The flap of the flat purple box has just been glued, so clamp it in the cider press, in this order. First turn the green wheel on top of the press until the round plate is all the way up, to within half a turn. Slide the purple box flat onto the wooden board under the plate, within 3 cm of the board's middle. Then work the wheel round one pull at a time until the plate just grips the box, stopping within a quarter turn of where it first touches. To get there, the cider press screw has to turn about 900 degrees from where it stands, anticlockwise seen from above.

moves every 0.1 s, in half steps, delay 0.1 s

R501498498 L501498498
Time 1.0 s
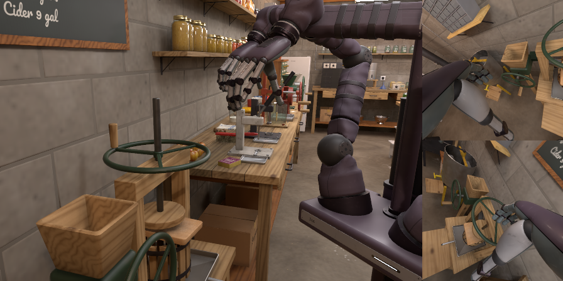C514 R527523523500600500411500454114t515476637i521609641m504609641r487610636l472611618e633501555 L527525438500600500589500546114t515524637i521391641m504391641r487390636l472389618e635492411

R493494489499504502500 L506496489
R478486473499510504500 L513490477
R460474448498520509500 L522482456
R440462424497530513500 L528474438
R427454409498536516500 L529472434
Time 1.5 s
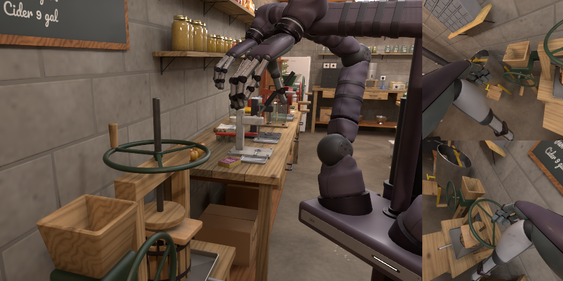C514 R523521520498600500409498458114t515476637i521609641m504609641r487610636l472611618e631499553 L529524435500600500589500546114t515524637i521391641m504391641r487390636l472389618e637491410

R419452400496538518500 L526476441
R415452397496538518500 L518484461
R414450399495538519500 L512490479
R409452402496540518500
R404454409496540518500
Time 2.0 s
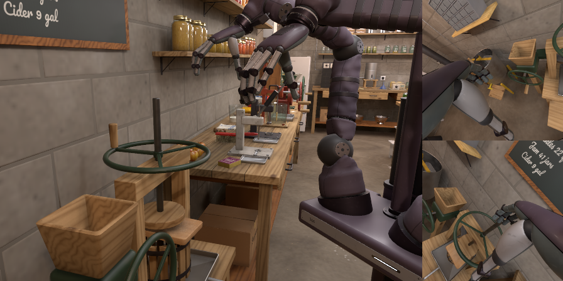C514 R504511499486599500402486487114t515476637i521609641m504609641r487610636l472611618e618492542 L533520425500600500589500546114t515524637i521391641m504391641r487390636l472389618e643491408

R394458421496538518500
R384464437496536518500
R374472459498532516500
R367480479499530514500
R364488497500526513500
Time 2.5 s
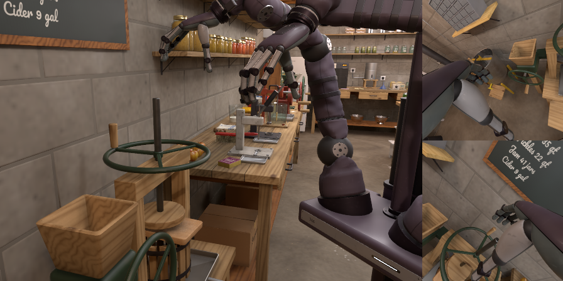C514 R483503485476597503403476510114t515476637i521609641m504609641r487610636l472611618e589492537 L533520425500600500589500546114t515524637i521391641m504391641r487390636l472389618e643491408

R363494512501522508500
R380498517502518507500 L503498500
R404502518503514505500
R437502512
R468500508
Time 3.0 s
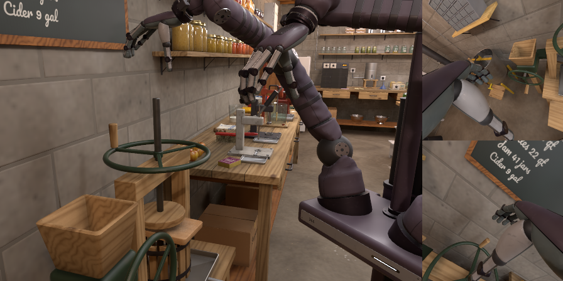C514 R454502487471595508408470526114t515476637i521609641m504610641r487610636l472611618e561501531 L533520425500600500589500546114t515524637i521391641m504391641r487390636l472389618e643491408

hold
hold
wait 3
R506496499
R507494501 L506498499
hold
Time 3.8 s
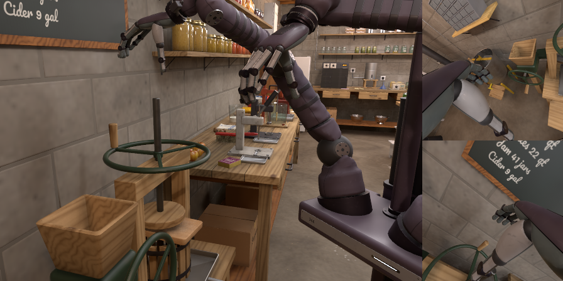C514 R451502488470595509409469526114t515476637i521609641m504609641r487610636l472611618e557503529 L533520425500600500589500546114t515524637i521391641m504391641r487390636l472389618e643491408

hold
hold
hold
Rt506503501i500503499m500501500
Rt534524504i501515495m500511500r500504500
Rt564561492i504534484m500530496r499514497l498506497
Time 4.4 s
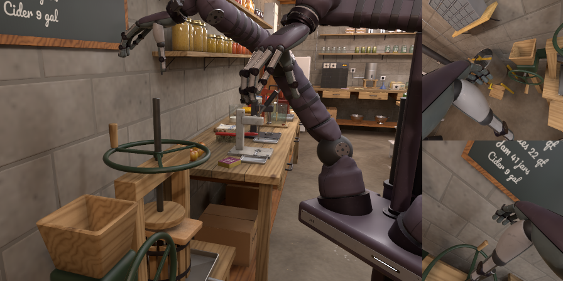C514 R452502488470595509409469526114t520478638i521611640m504610641r487610636l472611618e558503529 L533520425500600500589500546114t515524637i521391641m504391641r487390636l472389618e643491408

Rt562594468i505536480m500543489r497528492l494510493
Rt521607448i504529479m500541482r495538482l490518486
Rt481582454i502515487m500524485r496528484l490519483
Ri501509491m500513489r498517487l493514487
Rt487512493i499499501m500504496l497506493
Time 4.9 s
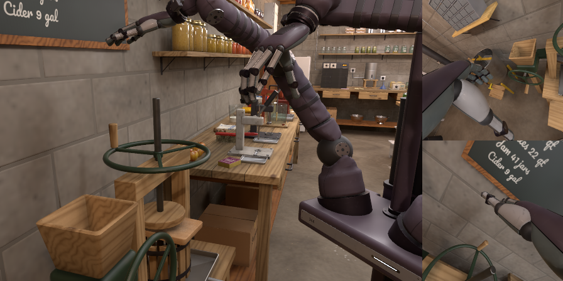C514 R452502488470595509409469526036t573610587i527656614m504664623r483653618l461629604e558503529 L533520425500600500589500546114t515524637i521391641m504391641r487390636l472389618e643491408

Rt497493506i493476519m500475516r500492507l499500499
Rt494475514i487431535m500414522r502445524l501475516
Rt481459513i490407526m502378480r507391500l510423513
Rt467449501i497424509m503405445r508394451l516405475
Rt469458493i502455496m504459447r505439438l515434446
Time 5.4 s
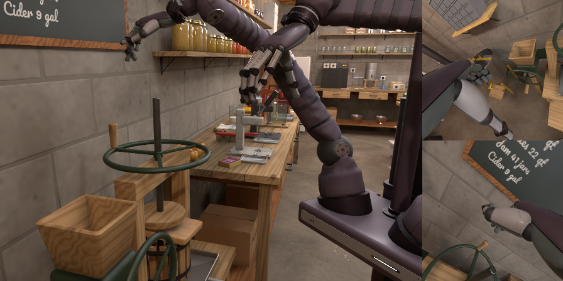C514 R452502488471595509409469526000t556592598i514591647m503575638r486592638l462597619e558503529 L533520425500600500589500546114t515524637i521391641m504391641r487390636l472389618e643491408

Rt479474494i501482495m501493477l507479453
Rt490488495i500490496m500498492
Rt495495498i500496498m500499497r501501493l501500495
R503500500t497497498i500497499m500499497 L503500500
R503506500m500500498r500501496e497510500 L503506500e500508500
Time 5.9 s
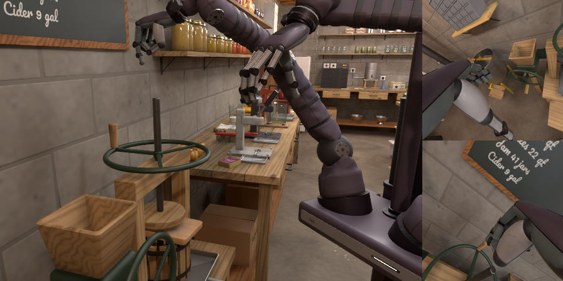C514 R452502488470595509409469526000t522547590i515543641m507534583r491532573l478531563e558503529 L533520425500600500589500546114t515524637i521391641m504391641r487390636l472389618e643491408

R503516500e497522500 L504518501e500520500
R503528500m500501498e497534500 L504530501e500532500
R503540500e497544500 L503540500e498542499
R503550500e500548503 L503550500e500548500
R504560498e503550505 L503560500e501552498
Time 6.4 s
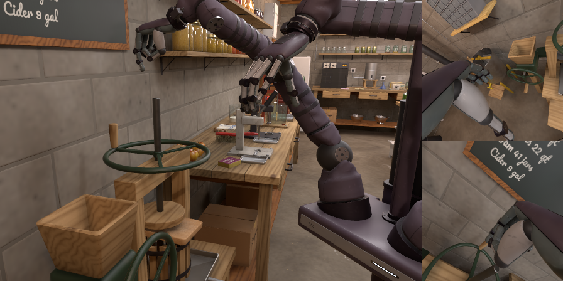C514 R452507488470595509409469526000t522546589i516542641m507535580r491532570l478531563e557507529 L533525425500600500589500546114t515524637i521391641m504391641r487390636l472389618e643495408

R506560499e503550505 L503562500e503552500
R506556499e502552504 L503556500e501552498
R504552501e500552500 L503552500e500552500
R503548500e498554499 L503548500e498554499
R503550500e498554499 L503550500e500554500
